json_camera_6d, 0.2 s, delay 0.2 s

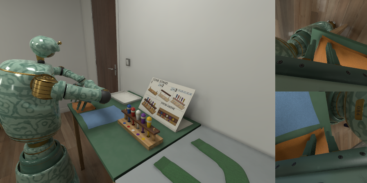R -468 142 1081, -40 92 2, -70 -29 -66, 28. L -603 86 1247, -39 92 2, 70 28 65, 28. Base. Camera 520, 2 -95 -32
{"right": {"position": [-0.468, 0.142, 1.081], "rotation": [0.598, 0.272, -0.754, -0.697, -0.287, -0.657], "gripper": 0.028}, "left": {"position": [-0.603, 0.086, 1.247], "rotation": [-0.593, -0.267, 0.760, 0.705, 0.284, 0.650], "gripper": 0.028}, "base": [0.000, 0.000, 0.000]}

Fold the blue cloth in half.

{"right": {"position": [-0.475, 0.108, 1.060], "rotation": [0.599, 0.274, -0.753, -0.698, -0.282, -0.658], "gripper": 0.028}, "left": {"position": [-0.609, 0.052, 1.226], "rotation": [-0.593, -0.268, 0.759, 0.706, 0.280, 0.650], "gripper": 0.028}, "base": [0.000, 0.000, 0.000]}
